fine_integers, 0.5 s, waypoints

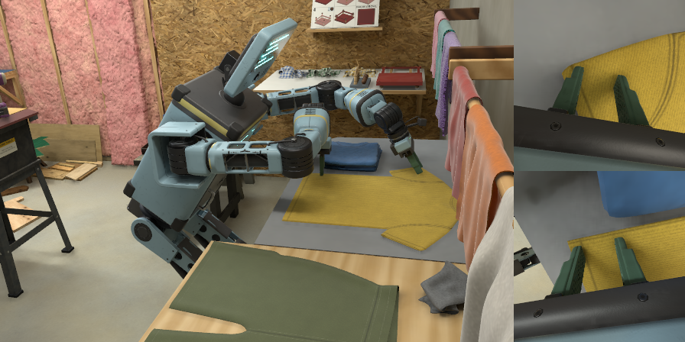R 400 70 854, 0 0 -100, 100 4 0, 37. L 738 156 857, 51 2 -86, 4 -100 0, 38. Base. Camera 757 -1479 1512, -32 87 -38, 95 32 -7
39969,7020,85437,-21717,-22692,-17,3690,73812,15552,85739,-30222,-603,-8241,3795,0,0,0

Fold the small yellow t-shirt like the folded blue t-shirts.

40387,7047,85138,-21708,-22693,-34,2334,73982,15191,85331,-30234,-604,-8238,2257,2,10,4
